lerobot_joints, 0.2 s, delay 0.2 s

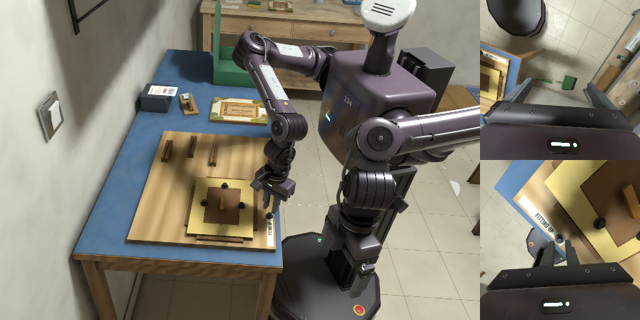R joints 108 -5 -106 100 -70 14 -22, 352 96 60, 0 -1 -100, 59 -80 1, 20. L joints 8 137 -7 110 -75 44 110, 361 454 260, 0 0 -100, 0 100 0, 110. Torso joints 665. Base. Camera 711 820 874, -25 -74 -63, -96 28 6
{"right_j1.pos": 107.9, "right_j2.pos": -4.9, "right_j3.pos": -105.9, "right_j4.pos": 99.5, "right_j5.pos": -70.1, "right_j6.pos": 14.5, "right_j7.pos": -22.0, "right_grip.pos": 18, "left_j1.pos": 8.3, "left_j2.pos": 137.0, "left_j3.pos": -7.0, "left_j4.pos": 110.0, "left_j5.pos": -74.5, "left_j6.pos": 44.5, "left_j7.pos": 109.7, "left_grip.pos": 100, "t1.pos": 665.4, "forward.pos": 0.0, "left.pos": 0.0, "turn_left.pos": 0.0}

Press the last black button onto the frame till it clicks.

{"right_j1.pos": 105.0, "right_j2.pos": -5.9, "right_j3.pos": -108.6, "right_j4.pos": 98.4, "right_j5.pos": -68.1, "right_j6.pos": 11.6, "right_j7.pos": -22.4, "right_grip.pos": 18, "left_j1.pos": 8.4, "left_j2.pos": 136.9, "left_j3.pos": -7.0, "left_j4.pos": 110.0, "left_j5.pos": -74.5, "left_j6.pos": 44.4, "left_j7.pos": 109.7, "left_grip.pos": 100, "t1.pos": 665.4, "forward.pos": 0.0, "left.pos": 0.0, "turn_left.pos": 0.0}
